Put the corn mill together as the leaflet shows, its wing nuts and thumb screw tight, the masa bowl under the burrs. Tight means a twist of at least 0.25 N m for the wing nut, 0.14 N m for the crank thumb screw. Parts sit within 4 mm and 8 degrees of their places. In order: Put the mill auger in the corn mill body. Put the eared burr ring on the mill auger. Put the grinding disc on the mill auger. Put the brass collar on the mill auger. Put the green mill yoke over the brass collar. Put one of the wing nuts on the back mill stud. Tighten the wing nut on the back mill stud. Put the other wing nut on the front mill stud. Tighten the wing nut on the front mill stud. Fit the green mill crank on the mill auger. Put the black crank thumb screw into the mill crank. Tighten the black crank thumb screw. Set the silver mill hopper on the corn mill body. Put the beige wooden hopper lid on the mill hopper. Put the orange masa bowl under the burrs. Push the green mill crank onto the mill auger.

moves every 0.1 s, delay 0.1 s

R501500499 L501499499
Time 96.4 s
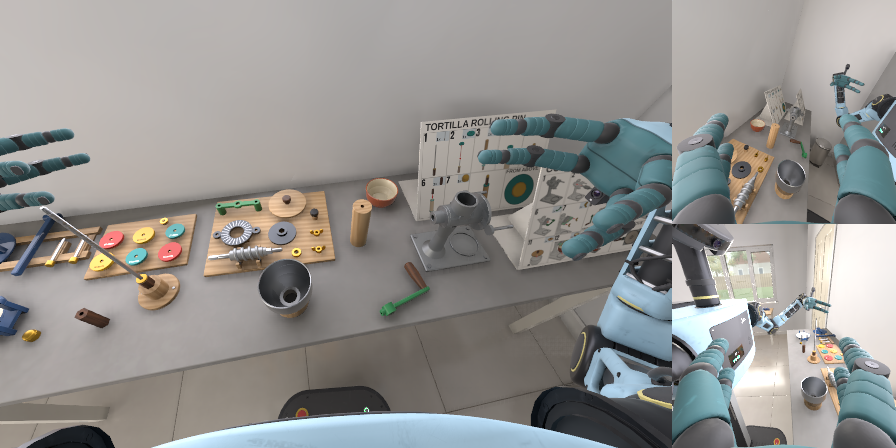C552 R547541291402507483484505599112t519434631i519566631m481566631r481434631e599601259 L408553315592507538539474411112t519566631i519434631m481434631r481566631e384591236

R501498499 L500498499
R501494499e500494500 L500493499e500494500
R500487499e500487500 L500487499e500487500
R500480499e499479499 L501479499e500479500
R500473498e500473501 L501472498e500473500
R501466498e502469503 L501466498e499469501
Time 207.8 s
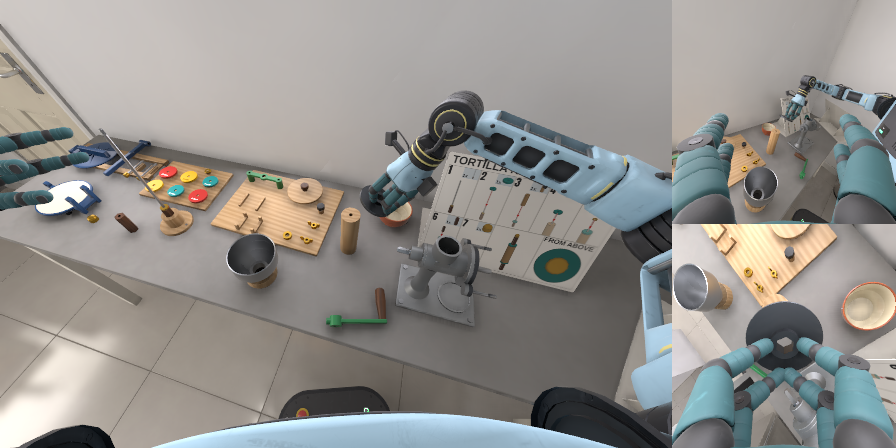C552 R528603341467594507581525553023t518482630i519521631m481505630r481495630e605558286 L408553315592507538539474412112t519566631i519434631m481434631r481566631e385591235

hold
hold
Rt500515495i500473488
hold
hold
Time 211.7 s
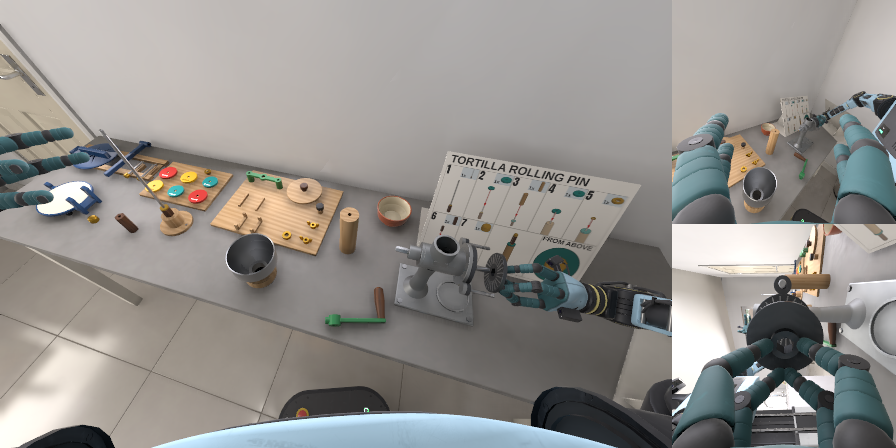C552 R588622302404502527502600499023t518482630i519521631m481505630r481495630e625559247 L408552315592507538539474411112t519566631i519434631m481434631r481566631e384591236

R493499501500501500500
R493498501
R492498501
R492498501
R492499501
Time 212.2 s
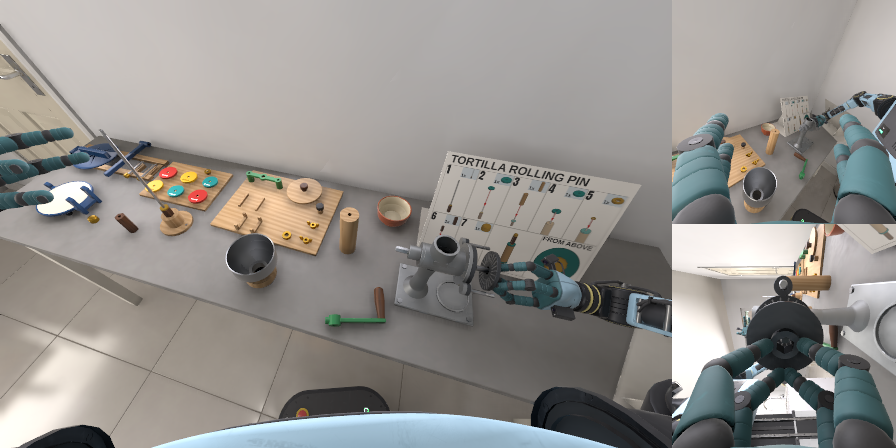C552 R586622303404502528502600499023t518482630i519521631m481505630r481495630e625559246 L408552315592507538539474411112t519566631i519434631m481434631r481566631e384591236

R493499501
R493499501
R493499501
R493499501
R493499501
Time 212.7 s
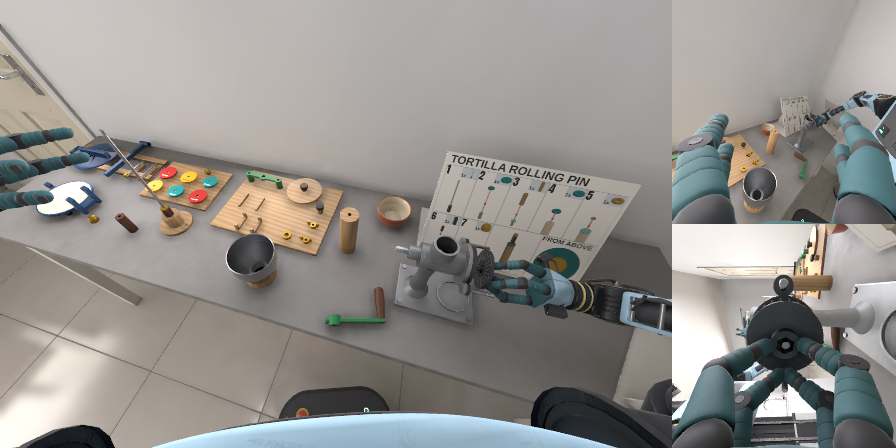C552 R583622304404502528502600499023t518482630i519521631m481505630r481495630e625559246 L408552315592507538539474411112t519566631i519434631m481434631r481566631e384591236

R492499501
R492499501
R492499501
R493499501
R493499501
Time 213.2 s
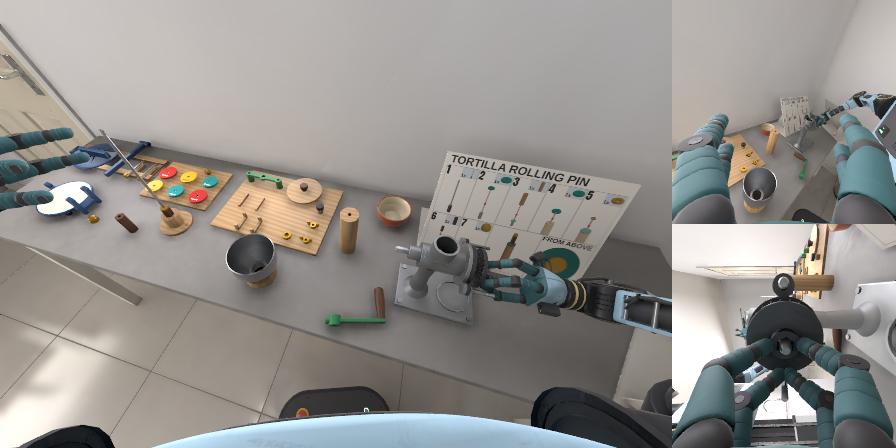C552 R580622305404502528502600499023t518482630i519521631m481505630r481495630e625559246 L408552315592507538539474411112t519566631i519434631m481434631r481566631e384591236

R493499501i499473488
R493499501i499473488
R492498501i499473488
R493498500i499473488
R495499500i499473488
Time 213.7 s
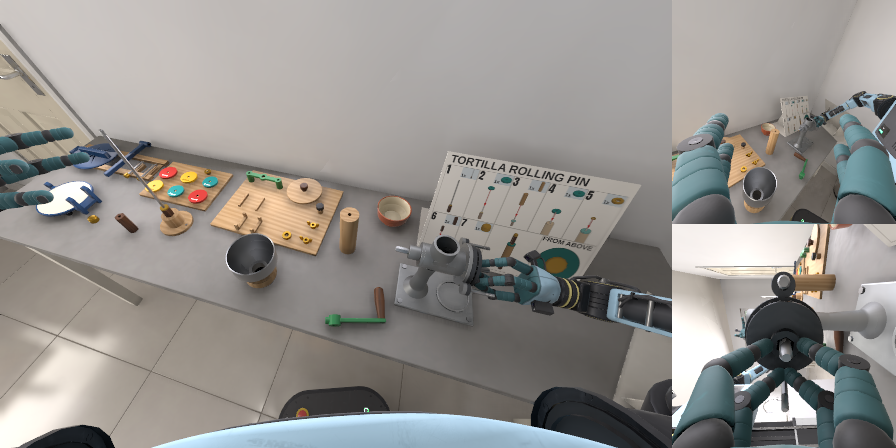C552 R577622306404502528502600499023t518482630i519521631m481505630r481495630e625559247 L408552315592507538539474411112t519566631i519434631m481434631r481566631e384591236

Ri499473488
Ri499473488
Ri499473488
Ri499473488
Ri499474488m500479487r500520487
Rt500507498i499487496m500489495r500510495
Rt500499500i500501500m500501500r500499500
Rt500497500i500502500m500503500r500498500
Rt500495500i500504500m500504500r500496500
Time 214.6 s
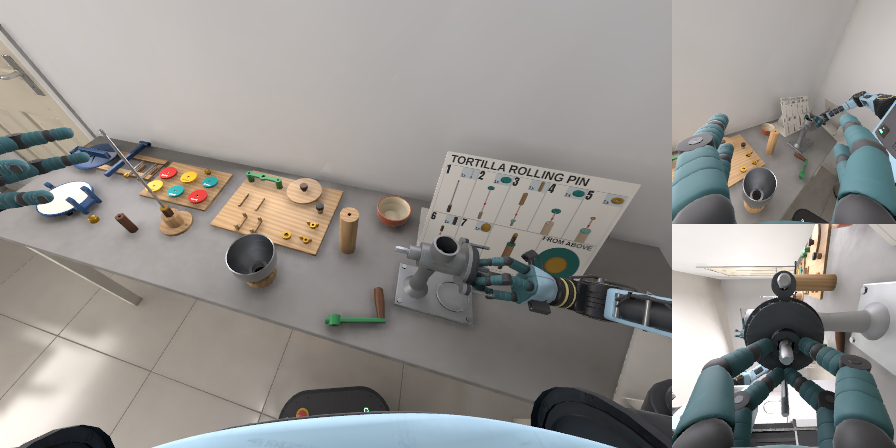C552 R576622306404502528502600499026t518481630i519523631m481507631r481494630e625559247 L408552315592507538539474411112t519566631i519434631m481434631r481566631e383591236

Rt500491500i500507499m500514500r500486500
Rt500490501i500507500m500515501r500484501
Rt500490501m500513501
Rt501492501i500499500m500507500r500492500
R508499496i500495500
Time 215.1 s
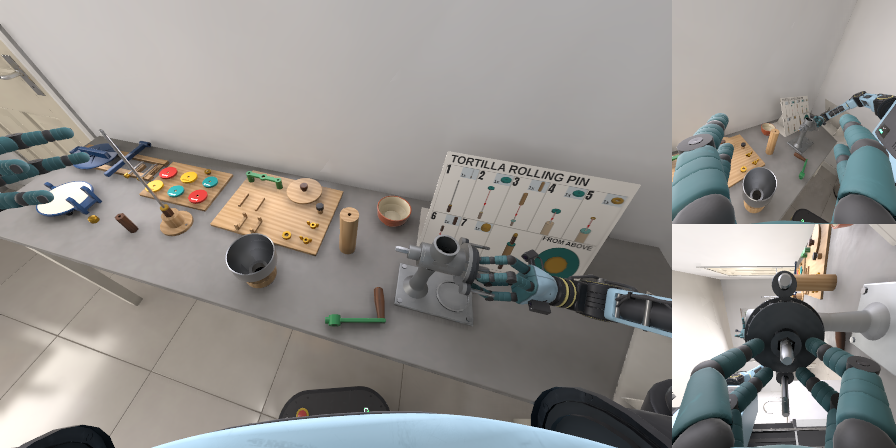C552 R576622306404502528502600499043t518471631i519530631m481522631r481479631e625559247 L408552315592507538539474411112t519566631i519434631m481434631r481566631e383591236

R524499492t500503501m500502500
R534490493498500495500t500504500i500496500
R533476500494501489500t500505500
R516459511490501481500t500502499i500497499m500497499r500503499
R493445522486501475500t500507498i500489497m500489497r500511497
